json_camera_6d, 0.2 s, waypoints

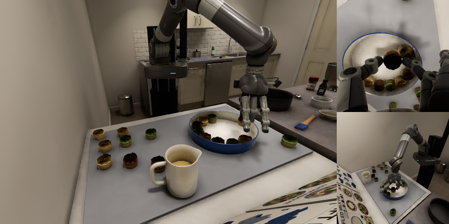R 322 17 658, 3 91 41, -13 41 -90, 47, tips 0 -37 176, 30 114 166, 0 33 178, -30 113 167. Base. Camera 435, -4 -90 -43
{"arm": {"position": [0.322, 0.017, 0.658], "rotation": [0.991, 0.030, -0.134, -0.134, 0.405, -0.904], "gripper": 0.047, "thumb": [0.000, -0.037, 0.176], "index": [0.030, 0.114, 0.166], "middle": [0.000, 0.033, 0.178], "ring": [-0.030, 0.113, 0.167]}, "base": [0.000, 0.000, 0.000]}

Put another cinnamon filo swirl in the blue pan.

{"arm": {"position": [0.344, 0.028, 0.658], "rotation": [0.991, 0.023, -0.135, -0.133, 0.400, -0.907], "gripper": 0.032, "thumb": [0.000, -0.035, 0.175], "index": [0.030, 0.114, 0.166], "middle": [0.000, 0.031, 0.177], "ring": [-0.030, 0.119, 0.162]}, "base": [0.000, 0.000, 0.000]}
